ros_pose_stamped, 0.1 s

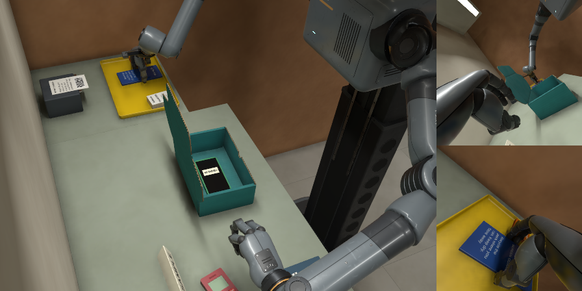R 493 -533 20, 1 -1 -100, -2 -100 1, 69, tips 16 4 123, 27 89 124, 6 90 124, -13 41 57. L 522 321 156, 5 -71 -71, -5 70 -71, 30, tips 17 -24 124, 26 -70 125, 6 -70 125, -13 -40 67. Base. Camera 837 774 979, -33 -63 -70, -91 42 5
right_pose: {position: {x: 0.4925, y: -0.5332, z: 0.0196}, orientation: {x: 1.000, y: -0.008, z: 0.003, w: 0.003}}
right_gripper: {position: 0.0691}
right_thumb: {thumb_x: 0.0164, thumb_y: 0.0042, thumb_z: 0.1234}
right_index: {index_x: 0.0275, index_y: 0.0895, index_z: 0.1243}
right_middle: {middle_x: 0.0056, middle_y: 0.0901, middle_z: 0.1241}
right_ring: {ring_x: -0.0134, ring_y: 0.0413, ring_z: 0.0574}
left_pose: {position: {x: 0.5218, y: 0.3210, z: 0.1557}, orientation: {x: -0.034, y: 0.923, z: -0.383, w: 0.015}}
left_gripper: {position: 0.0297}
left_thumb: {thumb_x: 0.0171, thumb_y: -0.0241, thumb_z: 0.1238}
left_index: {index_x: 0.0256, index_y: -0.0701, index_z: 0.1251}
left_middle: {middle_x: 0.0056, middle_y: -0.0704, middle_z: 0.1247}
left_ring: {ring_x: -0.0131, ring_y: -0.0400, ring_z: 0.0666}
base: {forward: 0.0000, left: 0.0000, turn_left: 0.000}

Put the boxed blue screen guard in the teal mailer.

right_pose: {position: {x: 0.4919, y: -0.5336, z: 0.0260}, orientation: {x: 1.000, y: -0.008, z: 0.002, w: 0.003}}
right_gripper: {position: 0.0545}
right_thumb: {thumb_x: 0.0174, thumb_y: 0.0161, thumb_z: 0.1235}
right_index: {index_x: 0.0271, index_y: 0.0841, index_z: 0.1245}
right_middle: {middle_x: 0.0056, middle_y: 0.0850, middle_z: 0.1241}
right_ring: {ring_x: -0.0133, ring_y: 0.0419, ring_z: 0.0567}
left_pose: {position: {x: 0.5223, y: 0.3204, z: 0.1557}, orientation: {x: -0.034, y: 0.923, z: -0.383, w: 0.014}}
left_gripper: {position: 0.0298}
left_thumb: {thumb_x: 0.0171, thumb_y: -0.0237, thumb_z: 0.1238}
left_index: {index_x: 0.0256, index_y: -0.0700, index_z: 0.1251}
left_middle: {middle_x: 0.0056, middle_y: -0.0703, middle_z: 0.1247}
left_ring: {ring_x: -0.0131, ring_y: -0.0400, ring_z: 0.0667}
